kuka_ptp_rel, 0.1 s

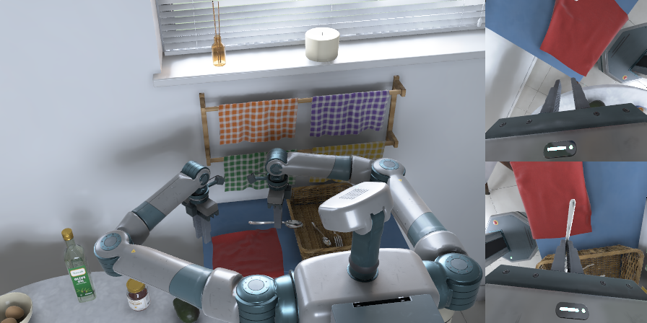R joints 89 0 -85 78 88 -94 5, 607 112 113, 0 0 -100, 95 -30 0, 6. L joints 83 60 -75 109 90 -100 -2, 560 370 132, 0 0 -100, -77 -64 0, 26. Torso joints 621. Base. Camera -752 311 1364, 81 -5 -58, -10 -99 -5

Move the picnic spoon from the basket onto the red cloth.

R: PTP_REL {A1 -0.10, A2 -1.64, A3 -0.16, A4 -1.79, A5 -0.07, A6 0.29, A7 -3.10}
R: GRIP(0.0)
L: PTP_REL {A1 0.13, A2 -0.02, A3 0.05, A4 -0.02, A5 0.11, A6 -0.14, A7 0.02}
SET_torso({t1 -1.4})
